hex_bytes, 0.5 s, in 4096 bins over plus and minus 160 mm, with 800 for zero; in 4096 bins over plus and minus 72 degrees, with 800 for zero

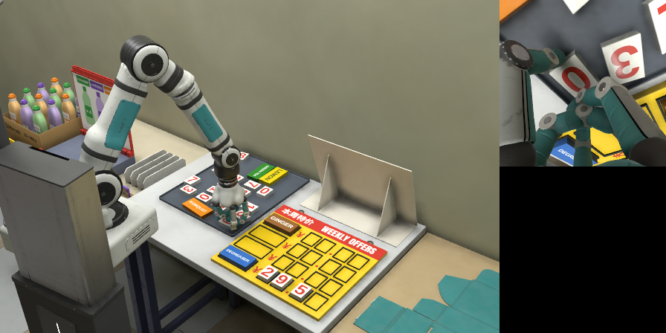R -101 1152 1552, 0 100 0, 77 0 -64, 42, tips 0 -44 146, -14 4 118, 12 17 147, -12 18 147, 20 7 91. Base. Camera 1173, -2 52 85, 100 4 0

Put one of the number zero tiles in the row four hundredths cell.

7C48E06887FF7FD79AD568008008008008008008008008008037F07F5800800800800800800
